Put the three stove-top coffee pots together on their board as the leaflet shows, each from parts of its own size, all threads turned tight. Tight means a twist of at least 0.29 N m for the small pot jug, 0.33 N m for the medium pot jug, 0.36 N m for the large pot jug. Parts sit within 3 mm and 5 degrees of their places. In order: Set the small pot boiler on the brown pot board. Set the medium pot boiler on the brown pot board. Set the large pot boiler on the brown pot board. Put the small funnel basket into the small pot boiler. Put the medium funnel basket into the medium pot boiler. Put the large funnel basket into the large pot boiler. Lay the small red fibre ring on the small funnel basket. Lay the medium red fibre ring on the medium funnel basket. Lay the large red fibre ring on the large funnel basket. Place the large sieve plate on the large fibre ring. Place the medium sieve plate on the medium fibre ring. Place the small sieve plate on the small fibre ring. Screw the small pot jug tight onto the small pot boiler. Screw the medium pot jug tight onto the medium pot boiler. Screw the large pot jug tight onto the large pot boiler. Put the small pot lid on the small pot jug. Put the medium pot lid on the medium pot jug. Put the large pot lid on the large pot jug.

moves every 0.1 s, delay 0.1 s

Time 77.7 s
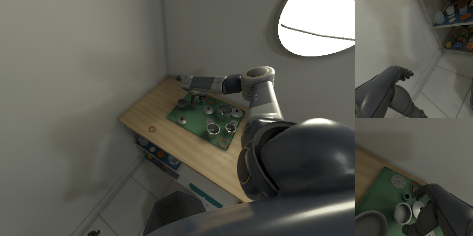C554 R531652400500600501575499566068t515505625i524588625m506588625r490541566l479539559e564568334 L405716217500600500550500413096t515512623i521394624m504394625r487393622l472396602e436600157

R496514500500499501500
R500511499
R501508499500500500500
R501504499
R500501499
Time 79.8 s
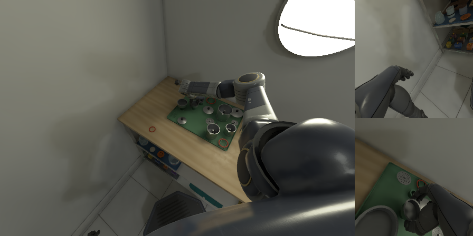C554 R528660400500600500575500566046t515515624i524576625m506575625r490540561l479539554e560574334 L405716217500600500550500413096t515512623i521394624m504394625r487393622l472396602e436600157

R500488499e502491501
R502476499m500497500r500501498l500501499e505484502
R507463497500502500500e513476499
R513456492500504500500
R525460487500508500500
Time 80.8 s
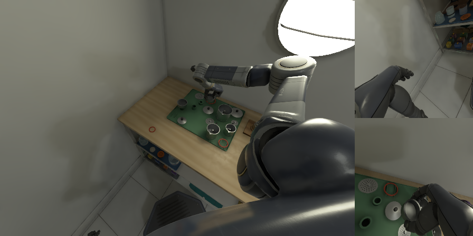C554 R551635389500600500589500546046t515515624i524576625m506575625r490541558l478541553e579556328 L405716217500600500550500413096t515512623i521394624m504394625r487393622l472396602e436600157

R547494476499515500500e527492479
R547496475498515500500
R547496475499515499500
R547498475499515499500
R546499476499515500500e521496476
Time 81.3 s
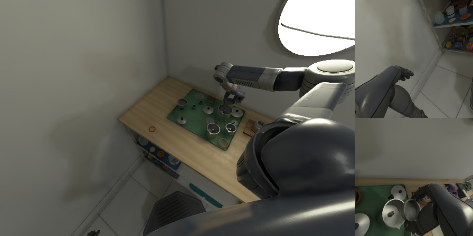C554 R577632375500600498598500518046t515515624i524576625m506575625r490541558l478541553e594553316 L405716217500600500550500413096t515512623i521394624m504394625r487393622l472396602e436600157

R546500476499515500500e519496476
R547501476499515500500e517499477
R547501475499515500500e516499476
R546502475499515499500e514499477
R546502476499515499500e512501479
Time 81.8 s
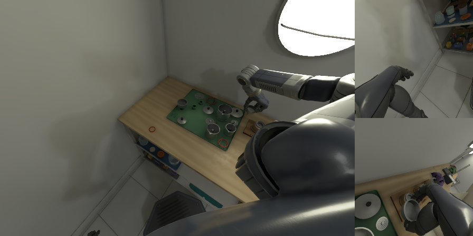C554 R603633362499600497599500489046t515515624i524576625m506575625r490541558l478541553e605552302 L404716217500600500550500413096t515512623i521394624m504394625r487393622l472396602e436600157

R546503476499515500500e511502479
R546504475499515500500e510503479
R546504475499515500500e508504482
R546504476500515500500e506503486
R542504479500514500500
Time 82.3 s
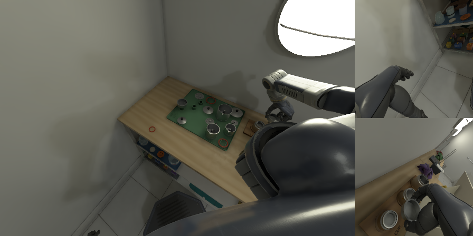C554 R628635349498600495592500461046t515515624i524576625m506575625r490541558l478541553e610553291 L404716217500600500550500413096t515512623i521394624m504394625r487393622l472396602e436600157

R537503481499512500500
R528503484499509499500
R520502488500506499500
R510501494500503500500
hold
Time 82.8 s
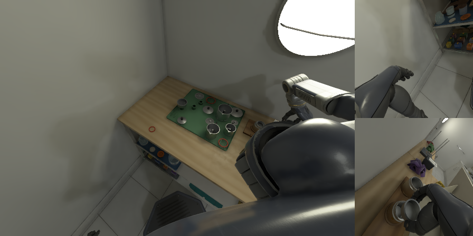C554 R645637341497600495584500445046t515515624i524576625m506575625r490541558l478541553e612556287 L404716217500600500550500413096t515512623i521394624m504394625r487393622l472396602e436600157

hold
R499498500500500499500
hold
R499499499500501500500
R501501496500504500500
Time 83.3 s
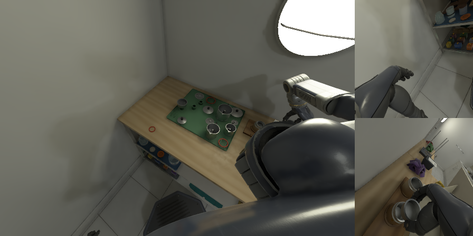C554 R645637341497600495583500445046t515515624i524576625m506575625r490541558l478541553e612557287 L404716217500600500550500413096t515512623i521394624m504394625r487393622l472396602e436600157

R503503493501507500500
R504505492501508500500
R504508492500508500500
R502513495
R500516498
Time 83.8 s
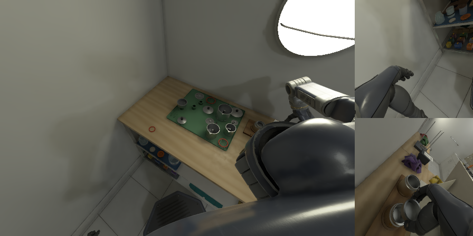C554 R647640338496600496576500435046t515515624i524576625m506575625r490541558l478541553e612559287 L404716217500600500550500413096t515512623i521394624m504394625r487393622l472396602e436600157

R499517499e498507505
R499515500
R499512500
R499510499
R500506499
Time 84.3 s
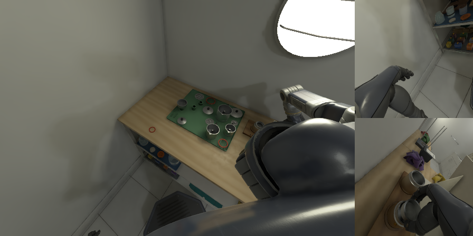C554 R647650338496600496576500435046t515515624i524576625m506575625r490541558l478541553e611565289 L404717217500600500550500413096t515512623i521394624m504394625r487393622l472396602e436601158

R500504499
hold
hold
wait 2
Rt499505499i500497499r500501500
R499499500t500502500i500499500m500499500
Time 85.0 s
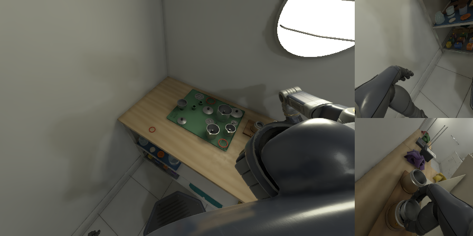C554 R647652338496600496576500435046t515515624i524576625m506575625r490541558l478541553e611567289 L404717217500600500550500413096t515512623i521394624m504394625r487393622l472396602e436601158

Rt500499500i500501500m500501500r500499500
Rt501498500i500503500m500502500r500499500
Rt500497500i500504500m500504500
R499500499t500496500i500504500m500505500
Rt500492500i500509500m500511500r500500503l500500502
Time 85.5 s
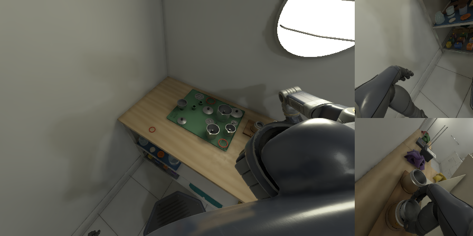C554 R647652338496600496576500435051t515512624i524579625m506577625r490541558l478541553e611567289 L404717217500600500550500413096t515512623i521394624m504394625r487393622l472396602e436601158

Rt500494500m500509500r500499504
Rl500498505
hold
Rr500500502l501499504
Rr500500502
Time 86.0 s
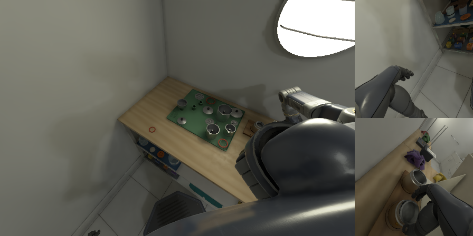C554 R647652338496600496576500435067t515506624i524588625m506588625r490540562l478539557e611567289 L404717217500600500550500413096t515512623i521394624m504394625r487393622l472396602e436601158

Rr500500502
Rr500500502l500500501
Rr500500502
R499498499
R499493499
R499487500
R497484500501501499500
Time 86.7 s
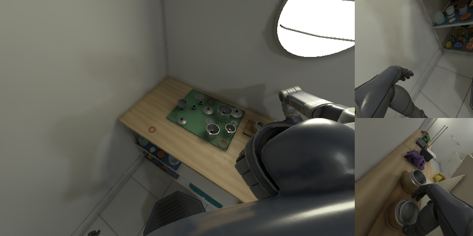C554 R647651338496600496576500435068t515505624i524588625m506588625r490540566l479539560e611566289 L404717217500600500550500413096t515512623i521394624m504394625r487393622l472396602e436601157

R495485501
R491491503502500498500
R489497505503500497500
R492501503
R496504501
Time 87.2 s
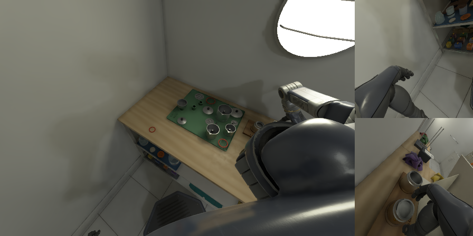C554 R644646339500600499575500434068t515505624i524588625m506588625r490540566l479539560e612563287 L404717217500600500550500413096t515512623i521394624m504394625r487393622l472396602e436601158

R499505500501500500500
R501504499
R502503497e500498502
R502503497e500498501
R501501499
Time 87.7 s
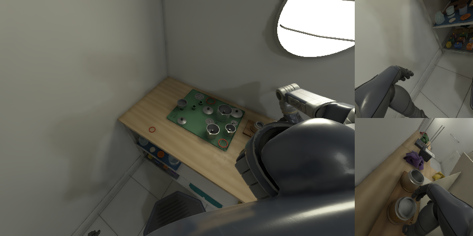C554 R643648339500600500575500434068t515505624i524588625m506588625r490540566l479539560e612563288 L404717217500600500550500413096t515512623i521394624m504394625r487393622l472396602e436601158

R500501499
R499500500
R498500500
R497500501
R497499501
